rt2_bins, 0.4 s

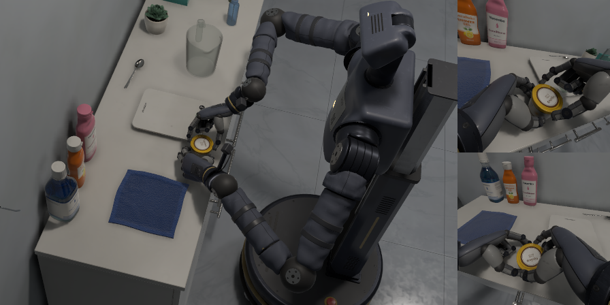R 479 80 57, 4 57 -82, 100 -6 1, 43, tips 18 8 124, 15 87 126, 7 45 62, -10 43 56, -22 42 51. L 484 103 23, 0 -80 -60, -100 1 -1, 49, tips 14 -12 124, 23 -78 125, 6 -74 125, -10 -43 56, -22 -42 51. Camera 344 1295 1632, 3 -61 -79, -97 -20 12

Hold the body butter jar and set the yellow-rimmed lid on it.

0 128 128 128 128 128 128 119 128 106 130 127 151 129 128 128 128 128 128 128 128 128 128 128 128 128 128 128 128 164 128 128 128 128 128 128 128 128 128 128 128 128 128 128 128
